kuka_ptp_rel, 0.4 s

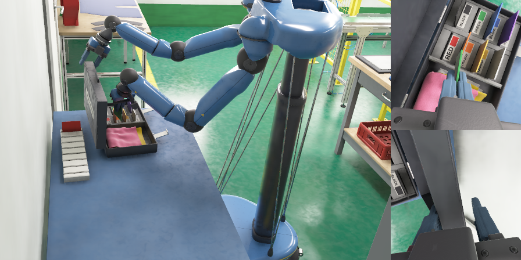R joints -11 62 56 8 -87 -103, 809 -43 267, 47 23 -85, 77 37 52, 52. L joints -5 28 97 22 -102 -38, 630 87 137, 31 -39 -87, -79 -62 0, 6. Torso joints 621. Base. Camera 139 1868 1102, 7 -86 -50, -99 -12 8

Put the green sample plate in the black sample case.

L: PTP_REL {A1 -5.26, A2 6.36, A3 -11.55, A4 -0.03, A5 5.04, A6 -1.75}
L: GRIP(5.2)
